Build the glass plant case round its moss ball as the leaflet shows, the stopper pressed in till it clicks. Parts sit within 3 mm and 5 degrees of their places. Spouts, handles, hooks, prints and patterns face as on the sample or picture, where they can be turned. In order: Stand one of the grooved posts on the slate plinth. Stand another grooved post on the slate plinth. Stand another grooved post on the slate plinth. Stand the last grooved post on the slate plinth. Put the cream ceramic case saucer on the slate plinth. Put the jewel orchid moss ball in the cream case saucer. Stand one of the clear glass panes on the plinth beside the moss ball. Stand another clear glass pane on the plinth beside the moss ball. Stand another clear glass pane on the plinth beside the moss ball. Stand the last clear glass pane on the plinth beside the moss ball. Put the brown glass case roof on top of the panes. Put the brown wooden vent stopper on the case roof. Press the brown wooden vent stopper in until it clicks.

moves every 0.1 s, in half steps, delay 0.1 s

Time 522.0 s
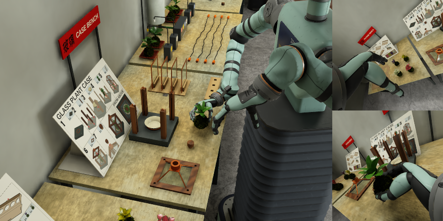C538 R528729537480531407402500521046t512506604i517562605m503566605e578682635 L539640414500600500600500508081t513510603i518411604m503411605e624626387

R449402508
R449404508
R444410508500502500500
R438418508
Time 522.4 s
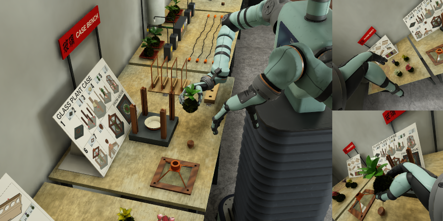C538 R516708539480531407402500521046t512506604i517562605m503566605e567667639 L539640414500600500600500508081t513510603i518411604m503411605e624626387

R425436508499502502500
R414454510
R407462512
R407468512500502500500
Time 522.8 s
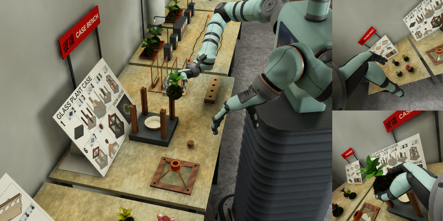C538 R498695541479531407402500522046t512506604i517562605m503566605e559658637 L539640414500600500600500508081t513510603i518411604m503411605e624626387

R424478512
R446490509500502500500
R473498505
R492502504
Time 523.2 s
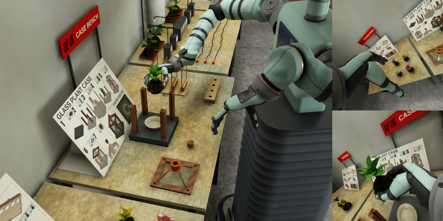C538 R482692543478531407403500523046t512506604i517562605m503566605e554656634 L539640414500600500600500508081t513510603i518411604m503411605e624626387

R499502502
hold
hold
hold
Re489482496
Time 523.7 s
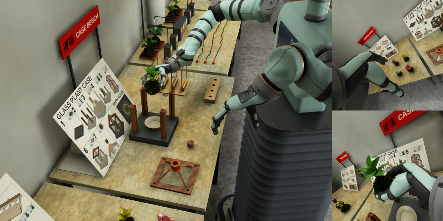C538 R481693543478531408403500523046t512506604i517562605m503566605e554656634 L539640414500600500600500508081t513510603i518411604m503411605e624626387

Re477458492
Re472448488
Re472448484
Re469444479
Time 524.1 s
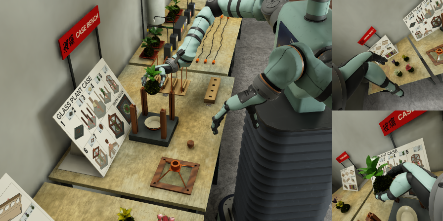C538 R481693543478531407403500523046t512506604i517562605m503566605e549646631 L539640414500600500600500508081t513510603i518411604m503411605e624626387

Re467440472
Re467442465
Re469444462
hold
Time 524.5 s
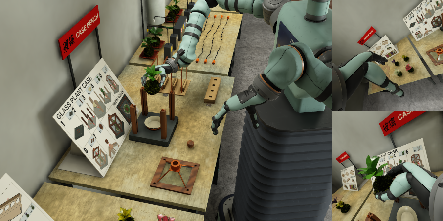C538 R481693543478531407403500523046t512506604i517562605m503566605e542633625 L539639414500600500600500508081t513510603i518411604m503411605e624626387

Re494488492
hold
hold
hold
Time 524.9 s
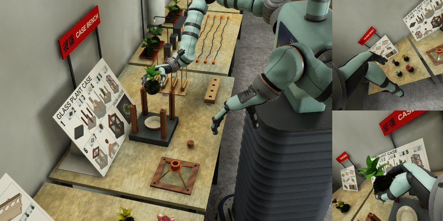C538 R481693543478531408403500523046t512506604i517562605m503566605e541632624 L539640414500600500600500508081t513510603i518411604m503411605e624626387

R502502501
R501510503
R499526504
R499542504
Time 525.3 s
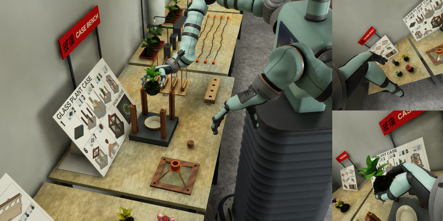C538 R481695543478531408403500523046t512506604i517562605m503566605e541635623 L539640414500600500600500508081t513510603i518411604m503411605e624626387

R501554503
R501562503e492548480
R501564503e493550478
R504564501e495552477
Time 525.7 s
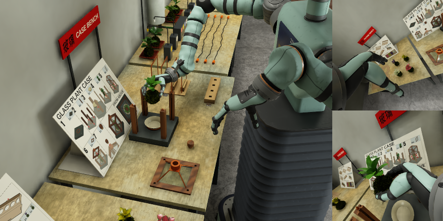C538 R481708543478531407403500523046t512506604i517562605m503566605e539645619 L539639414500600500600500508081t513510603i518411604m503411605e624626387

R504564501
R501564503
R501562503
R501554503
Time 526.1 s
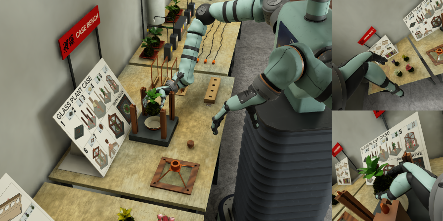C538 R481724543478531407403500523046t512506604i517562605m503566605e540657615 L539640414500600500600500508081t513510603i518411604m503411605e624626387

R501542503
R502530501
R502518501
R501506503
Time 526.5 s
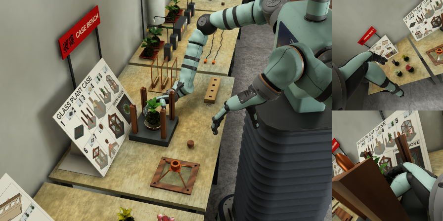C538 R481733543478531407403500523046t512506604i517562605m503566605e541664611 L539640414500600500600500508081t513510603i518411604m503411605e624626387

hold
hold
hold
Rt502512499
hold
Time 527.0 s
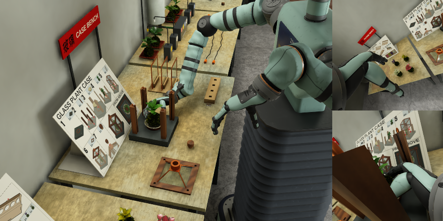C538 R481734543478531408403500523046t512506604i517562605m503566605e541664611 L539640414500600500600500508081t513510603i518411604m503411605e624626387

hold
R502500501e496500492
R502502501
R502504501
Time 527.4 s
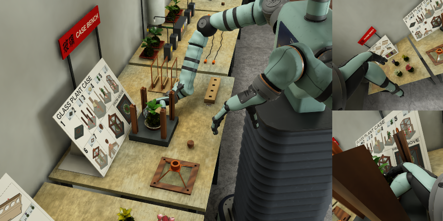C538 R481734543478531408403500523046t513506604i517563605m503566605e540664610 L539639414500600500600500508081t513510603i518411604m503411605e624626387

R502506501
R502504501
R502502501
hold
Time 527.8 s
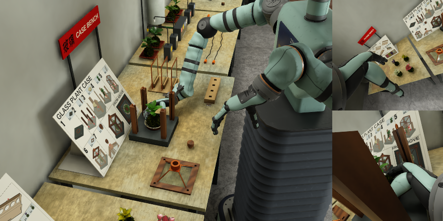C538 R481736543478531408403500523046t513506604i517563605m503566605e541665610 L539640414500600500600500508081t513510603i518411604m503411605e624626387

Rt499512500
R501500503
hold
Rt499509500i500494499m500497500
Rt500503500i500498500m500499500
Rt500499500i500501500m500501500
Rt500499500i500502500m500502500
Rt500498500i500502500m500502500
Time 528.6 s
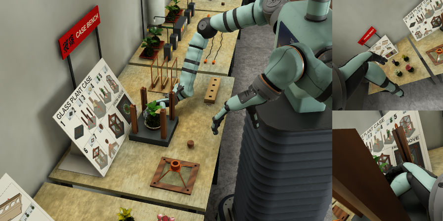C538 R481736543478531408403500523050t514504605i518565606m503568605e541665610 L539640414500600500600500508081t513510603i518411604m503411605e624626387

Rt499498500i500502500m500503500
Rt499495500i499507500m500507500
Rt499490500i500516500m500515500
Rt499493500m500516500
Rt500498500m500514499
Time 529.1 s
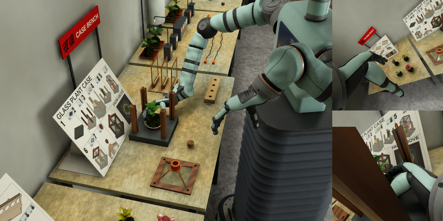C538 R481736543478531408403500523072t513495605i518578606m504580606e541665610 L539640414500600500600500508081t513510603i518411604m503411605e624626387

Rt500499500i500506500
R501496503t500494499i500509499m500510499
R501494503m500509499
R501488503m500508499
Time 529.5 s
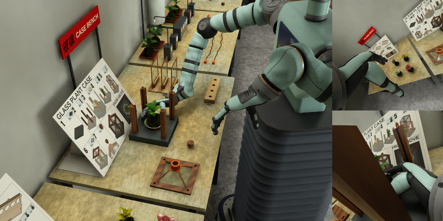C538 R481736543478531408403500523081t513491604i518587605m504591605e541665610 L539640413500600500600500508081t513510603i518411604m503411605e624626387

R501482503
R501474503499500502500m499502500
R501466504m499500500
R501454503m500499500
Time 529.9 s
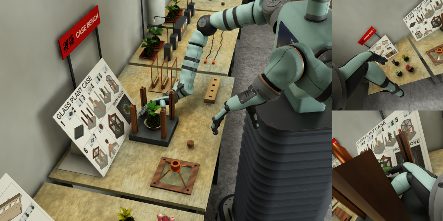C538 R481731543477531408403500524081t513490603i518587605m503594605e540662612 L539640414500600500600500508081t513510603i518411604m503411605e624626387

R501440503m500498500e493452521
R503430503m500498500e492442523
R502422501m500497500
R502420501
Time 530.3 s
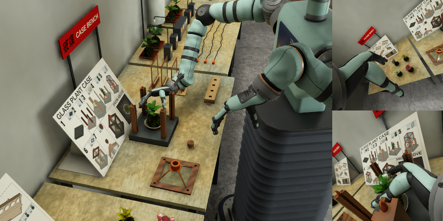C538 R481716543477531408403500524081t513489603i518587605m503592605e539650618 L539640414500600500600500508081t513510603i518411604m503411605e624626387

R502420501m500498501
R502428501
R502440501
R502460501
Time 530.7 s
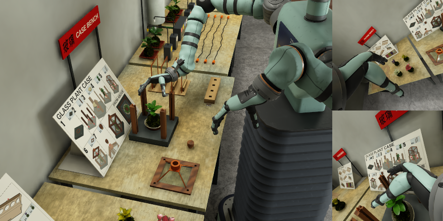C538 R481701543478531408403499523081t513489603i518587605m503590605e540639622 L539640414500600500600500508081t513510603i518411604m503411605e624626387

R502478501
R501490503
hold
hold
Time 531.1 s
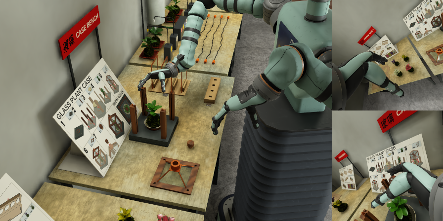C538 R481699543478531408403499523081t513489603i518587605m503590605e541637623 L539640414500600500600500508081t513510603i518411604m503411605e624626387

hold
R503496499
R509494493501494498500
R519490481501484496500
R529486470505476493500
R541482461507468492500e506490508
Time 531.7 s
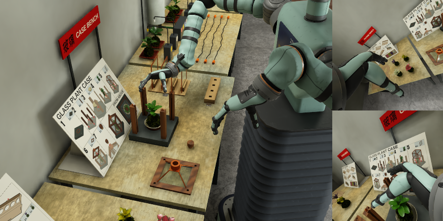C538 R484698540486532406401501515081t513489603i518588605m503590606e541635623 L539640414500600500600500508081t513510603i518411604m503411605e624626387

R552480459512460489500e510496514
R560482468520456490500e510492514
R563486477529456491500e510488514
R560488493538458494500e513488517
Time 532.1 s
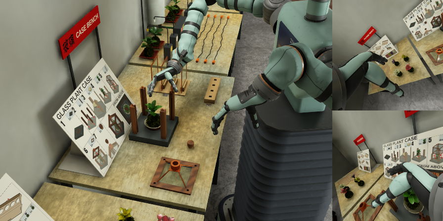C538 R496695532517544412401509486081t513489603i518588605m503590606e543633626 L539640414500600500600500508081t513510603i518411604m503411605e624626387

R551492511547462499500e516490520
R536492531556470504500e515490518
R516492552560482510500e518488521
R496486566562492517500e517488519
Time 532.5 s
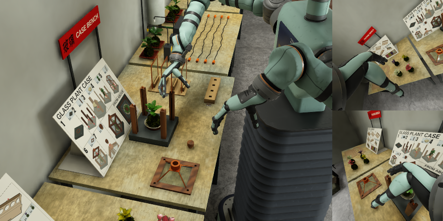C538 R506694537535573441407518467081t513489603i518588605m503590606e546630630 L539640414500600500600500508081t513510603i518411604m503411605e624626387

R478474577559502525500e514484513
R466466579556508528500e511486510
R459458577549514530500e511490510
R461452569540516531500e510490508
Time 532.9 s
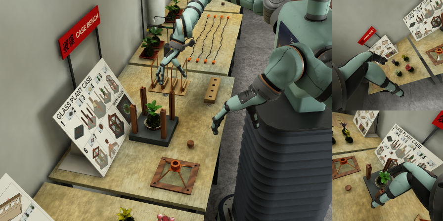C538 R499689554518596477403513478081t513489603i518588605m503590606e550627633 L539640414500600500600500508081t513510603i518411604m503411605e624626387

R467452558533514526500e507492505
R476460545524512521500e505496504
R486472527514508513500e503496503
R495488513506504506500
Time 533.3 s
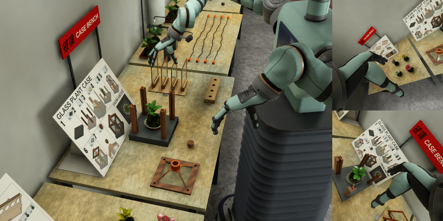C538 R492681566499600498401499489081t513489603i518588605m503590606e551625635 L539640414500600500600500508081t513510603i518411604m503411605e624626387

R501496504
hold
hold
hold
R506500506t500504501i500499500m500499499
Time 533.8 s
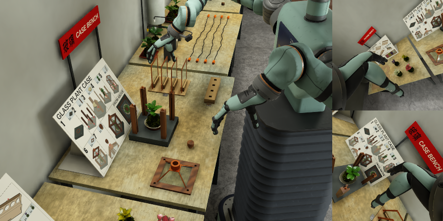C538 R491680567498600500400498490081t513489603i518588605m503590606e551625635 L539640414500600500600500508081t513510603i518411604m503411605e624626387

R509504516t500511502i500493501m500493500
R517514538t500516501i500489500m500488500
R526524560500502500500m500488500
R535532578500506500500t500510499i500496498m500488500
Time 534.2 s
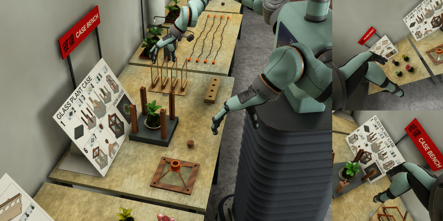C538 R495684575498600500400498491061t513504605i518576606m503579605e558626640 L539640414500600500600500508081t513510603i518411604m503411605e624626387

R540536586499510502500t500510500i500494499m500488500
R541538590499516502500t500513500i500489500m500488500
R539538590501520503500t500513500i500487500m500488500
R539540588501518503500t500511500i500488500m500488500
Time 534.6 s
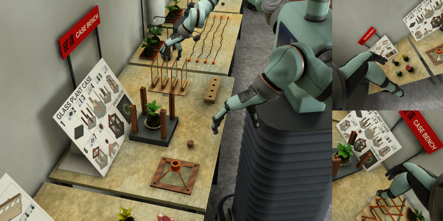C538 R503692595496600500400496502037t513517605i518566605m503565605e573624649 L539639414500600500600500508081t513510603i518411604m503411605e624626387

R539540588501516503500t500508500i500488500m500489500
R541538590501516503500t500504499i500496499m500498499
R540538586499518502500t502520493i499486496m500493497
R537538576501518503500t500502500i500497500m500497500
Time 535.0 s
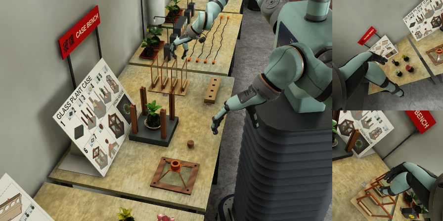C538 R512702614494600501401494515016t513527603i517555604m503556604e585621653 L539639414500600500600500508081t513510603i518411604m503411605e624626387

R529538563501518503500t501513496i500490498m500494499
R518534540501512503500t499492503i501504502m500501502
R510528520502506501500i500503501m500501501
R504518508
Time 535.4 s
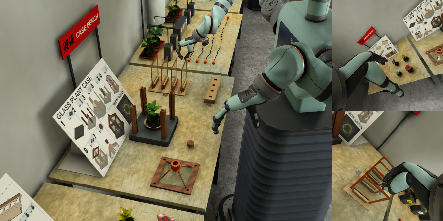C538 R516710624492600502403492524011t513529604i518552605m503553605e588622653 L539639414500600500600500508081t513510603i518411604m503411605e624626387

R501508503
hold
hold
hold
hold
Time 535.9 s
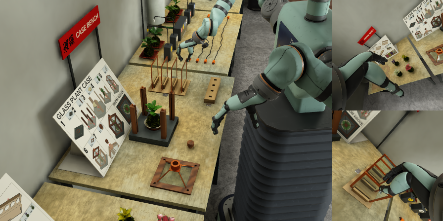C538 R516711624493600502403492524016t513525605i517553605m503554605e587623654 L539639414500600500600500508081t513510603i518411604m503411605e624626387

hold
hold
hold
R501496498
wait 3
R503502499
R501508498
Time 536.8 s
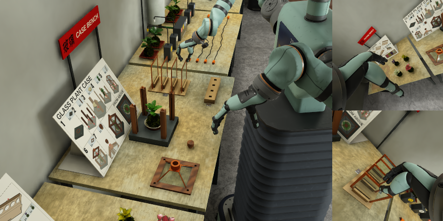C538 R516711624493600502403492524016t513525605i517553605m503554605e587623654 L539639414500600500600500508081t513510603i518411604m503411605e624626388

R501516498499502502500
R501524498
R501528498
R502526501t500504500i500498500m500497500
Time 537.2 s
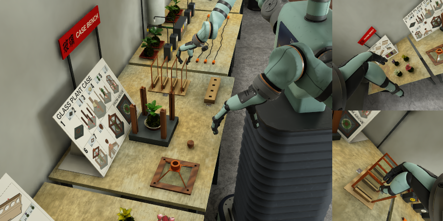C538 R516716623492600502404492525016t513525605i517553605m503554605e585627654 L539639414500600500600500508081t513510603i518411604m503411605e624626387

R502518501t500506500i500496500m500495500
R502508501i500496500m500495500
Rt500505500i500496500m500495500
Rt500505500i500496500m500495500
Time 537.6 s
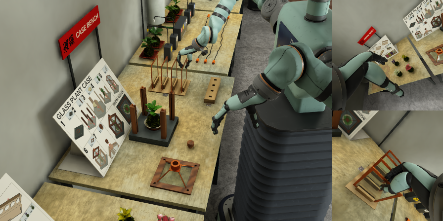C538 R516720623492600502404492525007t513530605i517550605m503549605e584629654 L539639414500600500600500508081t513510603i518411604m503411605e624626387

Rt500505500i500495500m500495500
Rt500505500i500495500m500495500
Rt500500499i500495500m500499499
Rt501511496i500494498m501496498
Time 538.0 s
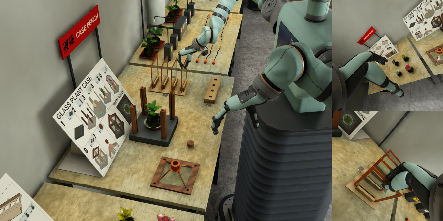C538 R516720623492600502404492525000t513533605i518546606m503545606e584629654 L539639414500600500600500508081t513510603i518411604m503411605e624626387

Rt504530484i499483491m501490494
Rt507543470i498474483m501484491
Rt508544465i498472480m501483489
Rt508543466i498471480m501482489
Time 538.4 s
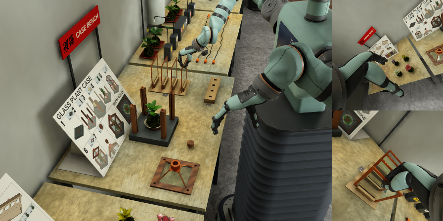C538 R516720623492600502404492525000t513536604i517544605m504545605e584629654 L539639414500600500600500508081t513510603i518411604m503411605e624626387

hold
hold
R502492501
R502486501
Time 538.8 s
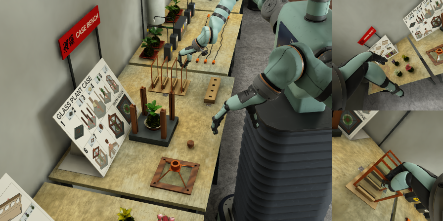C538 R516720623492600502404491525000t513536604i518544605m504545605e584629654 L539639414500600500600500508081t513510603i518411604m503411605e624626387

R503476499
R501464498
R498450493498496499500
R497442484498490499500
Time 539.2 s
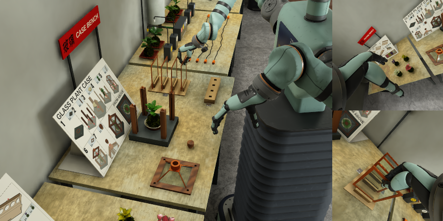C538 R516713622492600501403492524000t513536604i518544605m504545605e586624654 L539639414500600500600500508081t513510603i518411604m503411605e624626388

R490434469500482500500
R481428451499472502500
R476424441497466501500
R473422438497464501500
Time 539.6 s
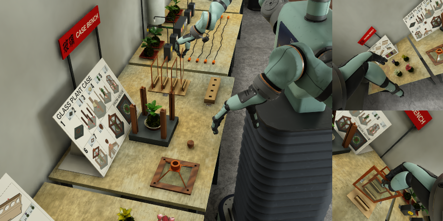C538 R511698613491600499400491505000t514536604i518544605m504545605e588619653 L539639414500600500600500508081t513510603i518411604m503411605e624626388

R474420436497462501500
R474420436497462501500
R474420434497462501500e477488492
R474422434497464501500
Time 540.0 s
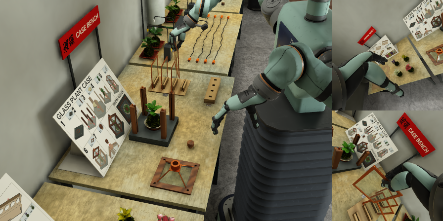C538 R505681598492600495403491476000t514536604i518544605m504544605e585616651 L539639414500600500600500508081t513510603i518411604m503411605e624626388

R474426434497464501500
R473434431497462501500
R469450424497462501500
R466470416496462499500
